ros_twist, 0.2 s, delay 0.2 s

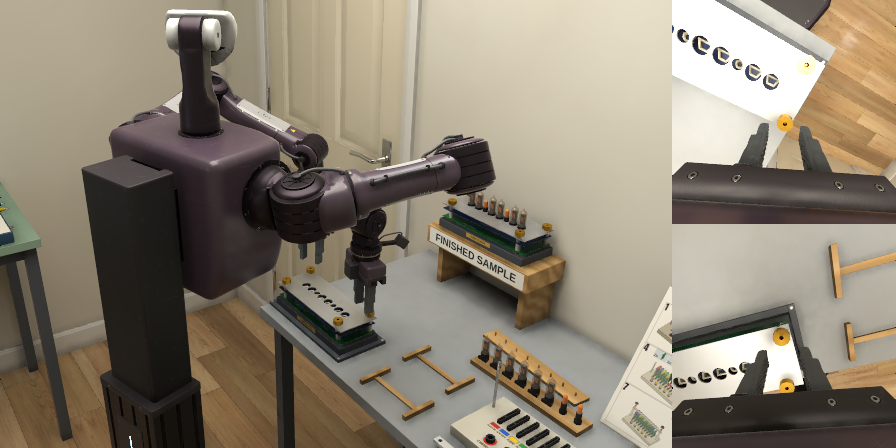R 378 -136 912, 0 1 -100, -43 -90 0, 38. L 462 97 920, -1 1 -100, -12 99 1, 36. Base. Camera -716 -944 1741, 70 57 -42, 63 -77 1

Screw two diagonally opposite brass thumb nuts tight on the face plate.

right_twist: {linear: {x: -0.029, y: 0.018, z: 0.009}, angular: {x: 0.00, y: 0.00, z: 1.92}}
right_gripper: {position: 0.038}
left_twist: {linear: {x: -0.001, y: 0.002, z: -0.001}, angular: {x: 0.00, y: 0.00, z: 0.00}}
left_gripper: {position: 0.036}
cmd_vel: {linear: {x: 0.000, y: 0.000}, angular: {z: 0.00}}
